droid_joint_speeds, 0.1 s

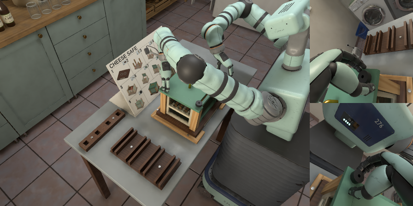R joints 117 36 -76 102 -65 95 73, 317 42 207, -1 -1 -100, -97 25 1, 36, tips 11 16 105, 20 65 105, 6 63 105. L joints 134 60 -118 90 -112 142 -58, 489 269 211, 0 -1 -100, 71 -70 0, 36, tips 14 -16 104, 20 -63 105, 6 -65 105. Torso joints 165. Base. Camera 92 860 917, 40 -52 -76, -80 -60 0

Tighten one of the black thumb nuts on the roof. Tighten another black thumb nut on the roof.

[0.01, -0.01, 0.00, -0.02, 0.00, 0.02, -0.01, 0.57, 0.000, 0.000, 0.000, 0.005, -0.011, 0.000, 0.000, 0.000, 0.000, -0.08, 0.04, 0.14, -0.01, -0.18, 0.16, -0.09, 0.57, 0.000, 0.000, 0.000, 0.000, 0.000, 0.000, 0.000, 0.000, 0.000, -0.004, 0.000, 0.000, 0.00]
